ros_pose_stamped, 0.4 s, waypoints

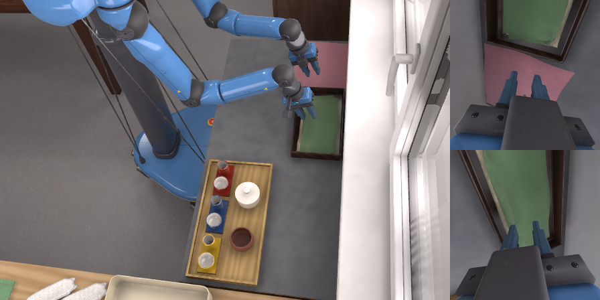R 583 -171 85, 36 0 -93, 93 -1 36, 29. L 585 28 86, 35 -1 -94, -94 1 -35, 29. Base. Camera 645 -1162 1479, -20 50 -84, 98 16 -14
right_pose: {position: {x: 0.5834, y: -0.1710, z: 0.0854}, orientation: {x: 0.699, y: 0.691, z: 0.127, w: 0.129}}
right_gripper: {position: 0.0290}
left_pose: {position: {x: 0.5854, y: 0.0283, z: 0.0862}, orientation: {x: -0.690, y: 0.701, z: -0.128, w: 0.123}}
left_gripper: {position: 0.0291}
base: {forward: 0.0000, left: 0.0000, turn_left: 0.000}

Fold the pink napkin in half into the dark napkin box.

right_pose: {position: {x: 0.5985, y: -0.0924, z: 0.0811}, orientation: {x: 0.709, y: 0.696, z: 0.079, w: 0.078}}
right_gripper: {position: 0.0360}
left_pose: {position: {x: 0.6020, y: 0.1073, z: 0.0803}, orientation: {x: -0.696, y: 0.710, z: -0.079, w: 0.073}}
left_gripper: {position: 0.0361}
base: {forward: 0.0000, left: -0.0001, turn_left: 0.000}
